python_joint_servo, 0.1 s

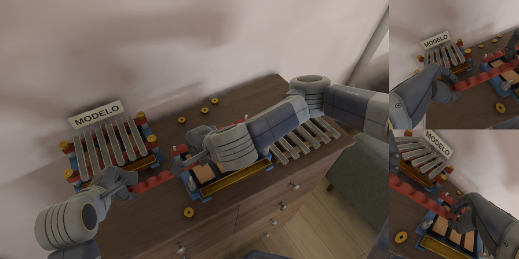R joints -1 65 -80 102 25 -109 90, 420 65 1038, 6 0 -100, 100 -8 6, 13, tips 15 32 124, 24 60 125, 7 60 125, -10 42 56, -22 41 51. L joints 86 48 -76 115 63 -76 19, 436 255 1038, -2 -34 -94, -100 8 0, 13, tips 15 -32 124, 24 -60 126, 7 -60 125, -10 -42 56, -22 -41 51. Torso joints 667. Base. Camera 115 224 1588, 56 -28 -78, -53 -85 -7
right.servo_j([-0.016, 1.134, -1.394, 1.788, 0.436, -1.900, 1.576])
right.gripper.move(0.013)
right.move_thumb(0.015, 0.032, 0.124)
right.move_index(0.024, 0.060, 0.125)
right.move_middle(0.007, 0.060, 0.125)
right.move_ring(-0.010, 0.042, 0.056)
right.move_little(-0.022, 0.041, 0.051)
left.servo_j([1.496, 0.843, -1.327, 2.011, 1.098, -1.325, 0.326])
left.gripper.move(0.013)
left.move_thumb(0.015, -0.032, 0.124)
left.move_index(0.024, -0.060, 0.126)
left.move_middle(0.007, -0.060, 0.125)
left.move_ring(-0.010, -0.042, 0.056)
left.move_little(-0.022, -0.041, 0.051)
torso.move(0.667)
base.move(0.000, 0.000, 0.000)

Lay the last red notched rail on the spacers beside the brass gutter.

right.servo_j([0.121, 1.116, -1.417, 1.953, 0.452, -1.960, 1.568])
right.gripper.move(0.000)
right.move_thumb(0.017, 0.049, 0.119)
right.move_index(0.022, 0.054, 0.123)
right.move_middle(0.006, 0.051, 0.121)
right.move_ring(-0.010, 0.043, 0.056)
right.move_little(-0.021, 0.042, 0.051)
left.servo_j([1.434, 0.824, -1.363, 2.122, 1.009, -1.354, 0.480])
left.gripper.move(0.000)
left.move_thumb(0.017, -0.050, 0.118)
left.move_index(0.022, -0.050, 0.123)
left.move_middle(0.006, -0.051, 0.122)
left.move_little(-0.021, -0.041, 0.051)
